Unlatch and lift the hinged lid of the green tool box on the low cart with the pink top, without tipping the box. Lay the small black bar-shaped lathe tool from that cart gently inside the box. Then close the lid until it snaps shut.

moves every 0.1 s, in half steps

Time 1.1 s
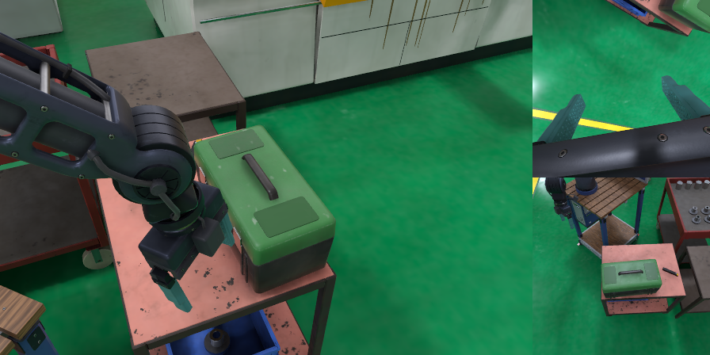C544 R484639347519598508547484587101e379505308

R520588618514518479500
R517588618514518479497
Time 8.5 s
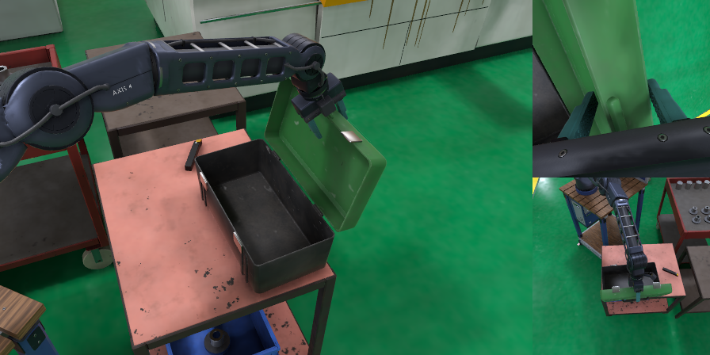C544 R544673477540590519581456539066e422601391

hold
R490482497
R481458492
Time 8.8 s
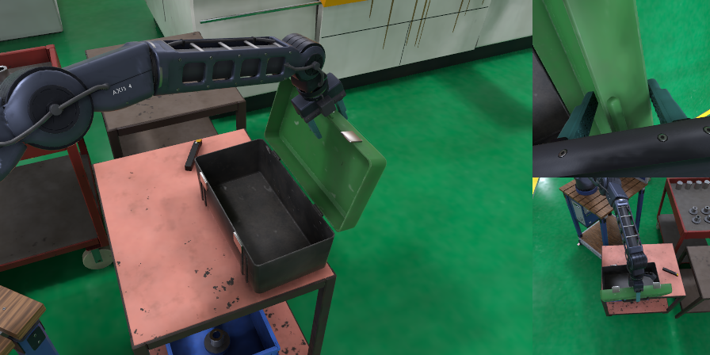C544 R544673477540590519581456539066e422600391

R466424485
R453400481
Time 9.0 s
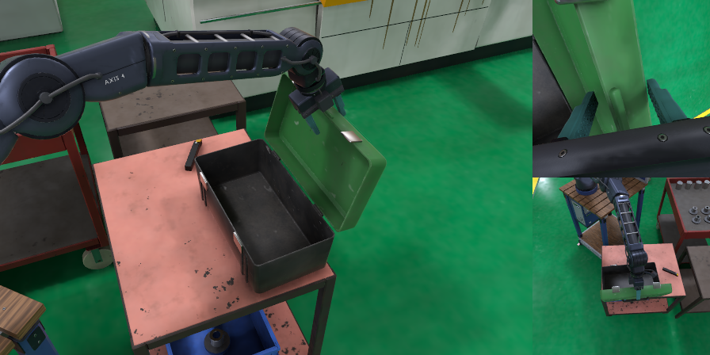C544 R542668476540590519581456540066e419594392

R430398488501504504500
R408412502502508509496
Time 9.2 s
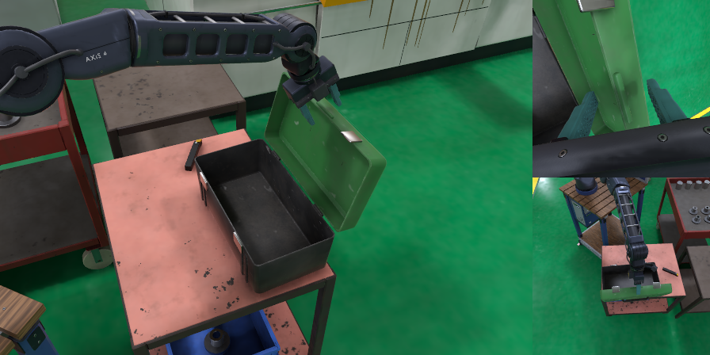C544 R537659475539590520581456539065e414583391

R391450522501514514500
R379484539503518518494
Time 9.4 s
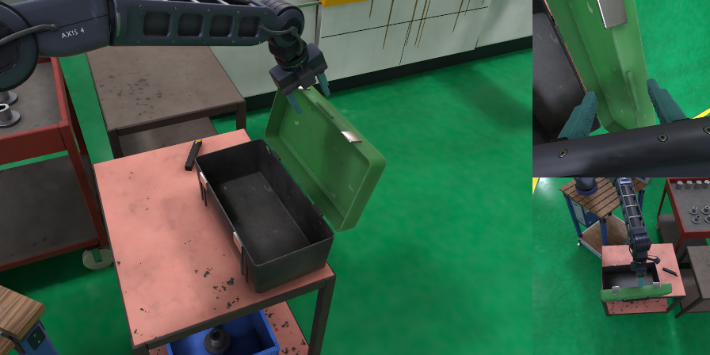C544 R528653476537591519583458536065e408575392

R375510550503522520500
R373518554503522520500
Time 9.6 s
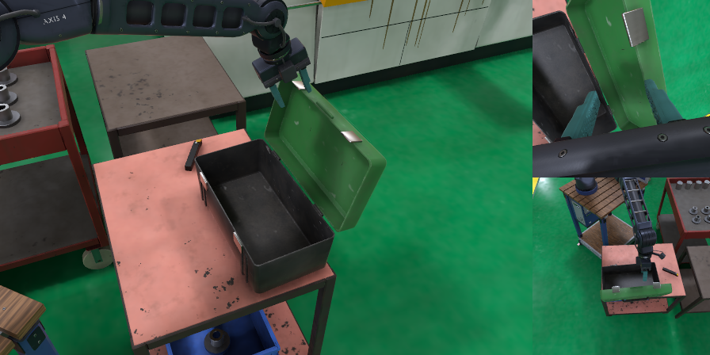C544 R518653480533593518588463531059e402572394

R372520557503522520500
R370520556503522520495
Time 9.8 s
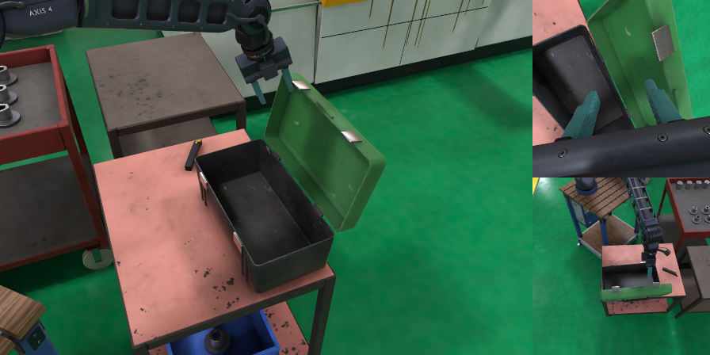C544 R510655483530594517591467526059e397571397

R370520556504522522500
R371522555504522522500
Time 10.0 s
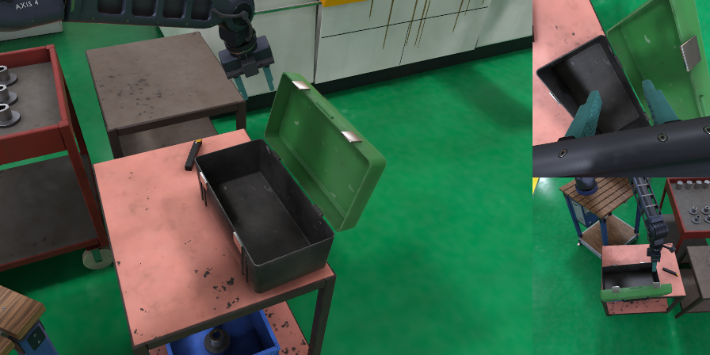C544 R497657489524596516595473518054e391570399

R372520557504522522500e441496528
R372520557503522520495
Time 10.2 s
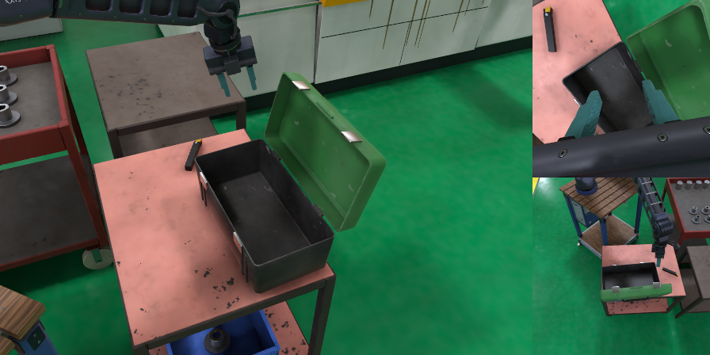C544 R486659494519597516597479512054e387569401

R372524557503522520500
R374530558505522519500
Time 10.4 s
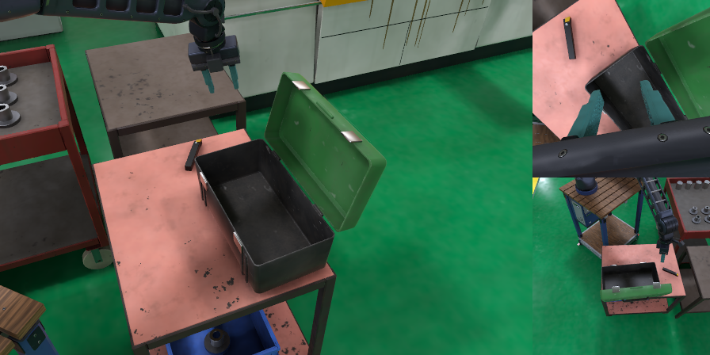C544 R476660498515598516599484505049e382569404

R379544559505522519500
R386558559503520518497
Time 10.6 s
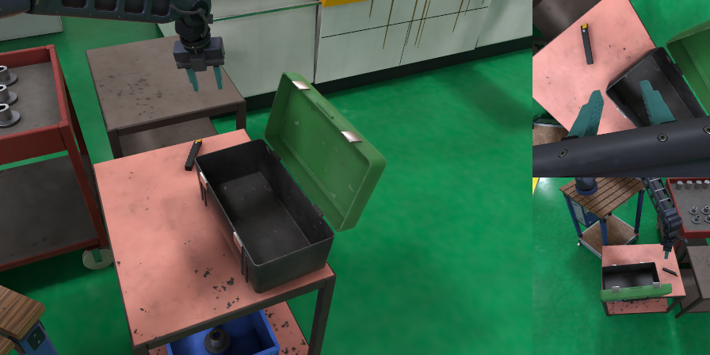C544 R465663503511598516599489499049e378569406

R402578557502516516500
R417594553502514513500
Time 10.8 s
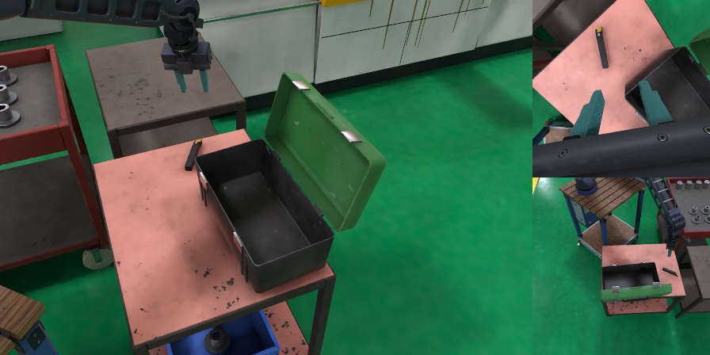C544 R456669508507598516600494494046e375572408

R440610546503510510500
R456622538502508509500
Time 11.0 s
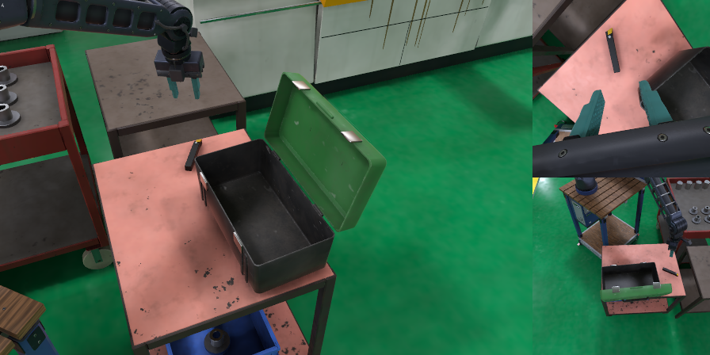C544 R451678512504599517599498490046e374577411

R474630535
R489632528
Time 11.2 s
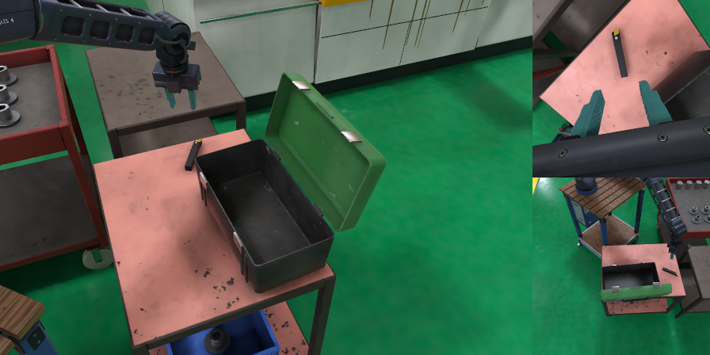C544 R448688515502599517599500488046e375584414

R497634525
R500630523
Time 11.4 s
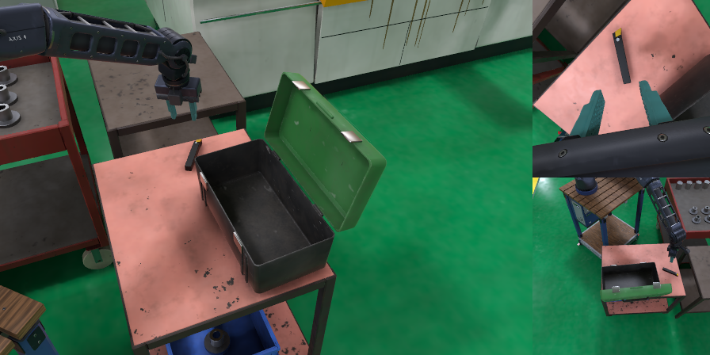C544 R447697517502599516599500488046e376592416

R502612519
R504586515
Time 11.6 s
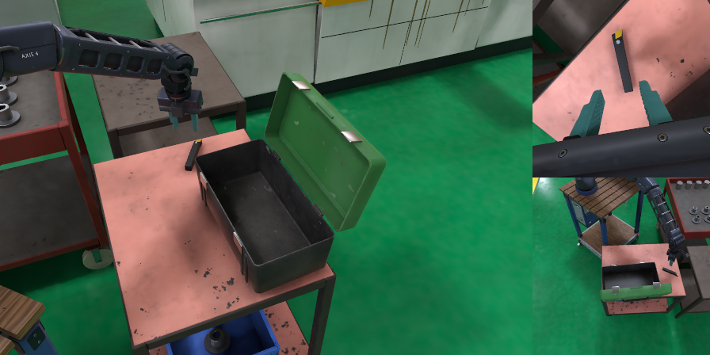C544 R447710519502599516599500488046e378600418

R504552509
R501526504
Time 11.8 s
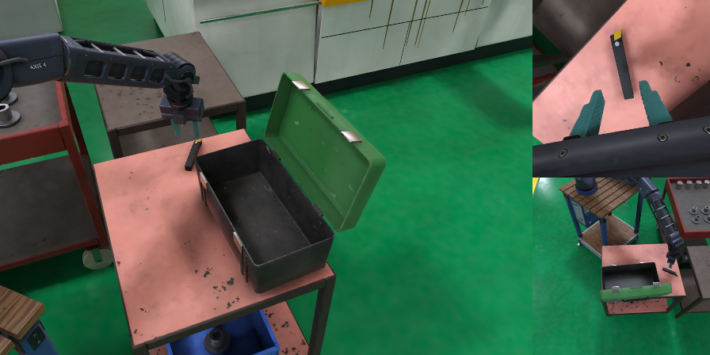C544 R448716520502599517599500488046e379605419

hold
hold
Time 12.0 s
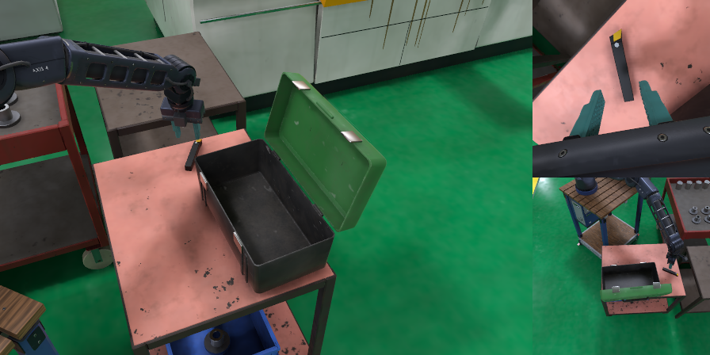C544 R448716520502599517599500488046e379606419

hold
hold
R501514502
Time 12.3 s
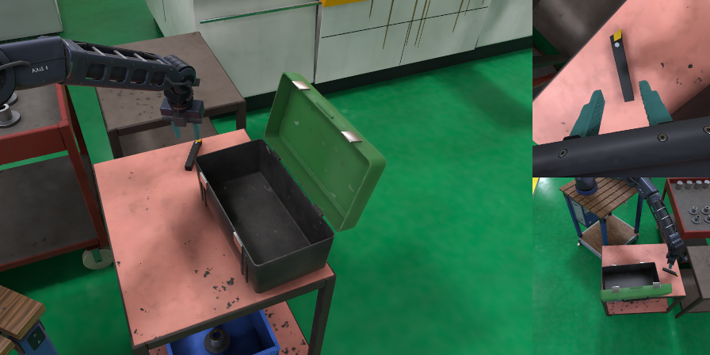C544 R448716520502599517599500488046e379605419

R502532506
R504560509
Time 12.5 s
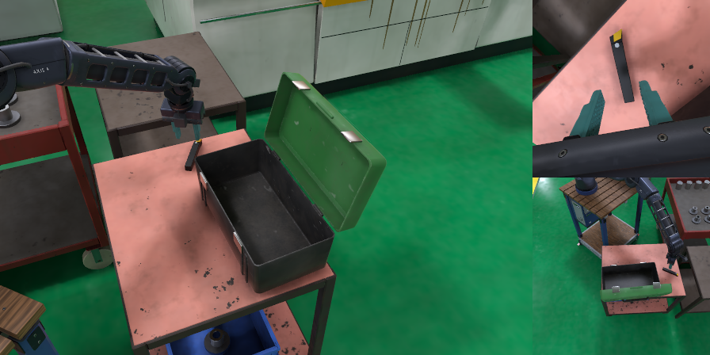C544 R448718521502599517599500488046e380607419

R505578514500502500500
R504586515
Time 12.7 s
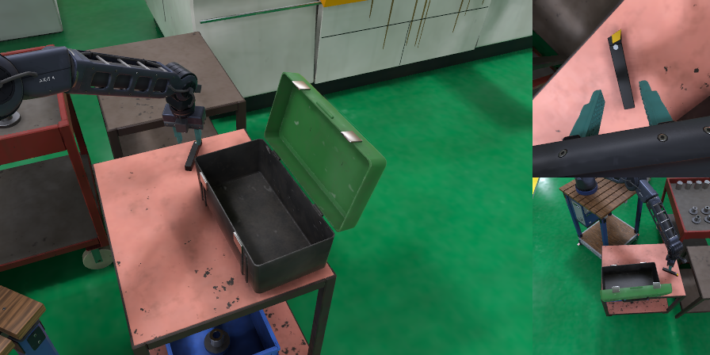C544 R448724522502599517599500488046e381613419

R504584515
R504570512
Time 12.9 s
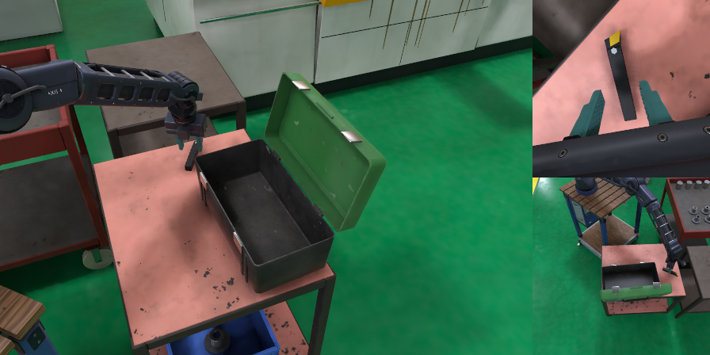C544 R448731523502599517599500487046e382620420

R503554508
R501532504
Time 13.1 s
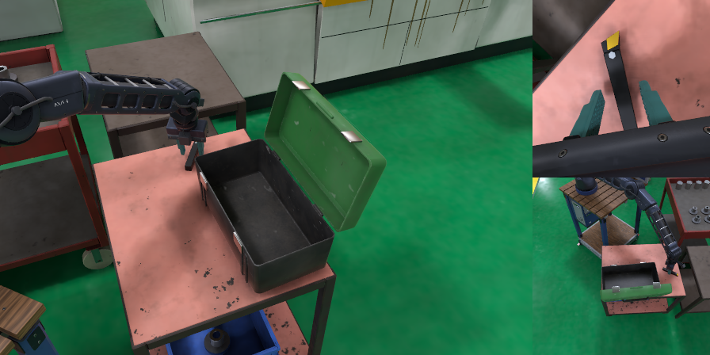C544 R449737524502599517599500487046e383626420

R500514503
hold
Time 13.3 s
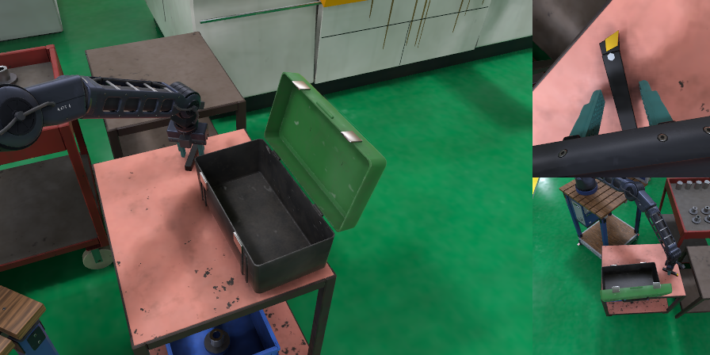C544 R449738524502599517599500487046e384628420

R500500500500500500460
R500500500500500500460
R500500500500500500460
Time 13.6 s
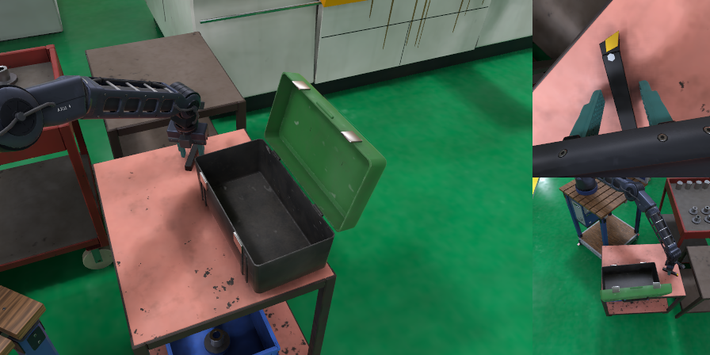C544 R449738524502599517599500487046e384628420

hold
hold
